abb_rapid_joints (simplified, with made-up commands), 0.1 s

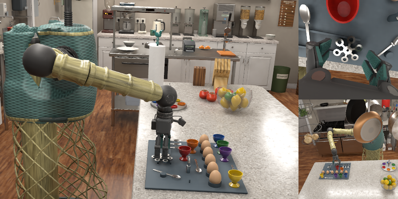R joints 140 72 27 110 -81 -72 28, 625 -521 51, -1 0 -100, 1 -100 0, 91. Torso joints 686. Base. Camera 750 -1898 665, -13 95 -28, 99 15 4
MoveAbsJ [139.5,72.0,27.3,110.0,-81.2,-72.3,28.4], v10, fine, tool0;
g_MoveTo 91.5;
Set_torso [686.3];
Set_base [0.0,0.0,0.0];

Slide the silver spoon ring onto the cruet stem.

MoveAbsJ [138.2,71.6,26.7,110.0,-81.9,-70.3,29.0], v150, fine, tool0;
Set_base [-0.1,0.0,0.0];
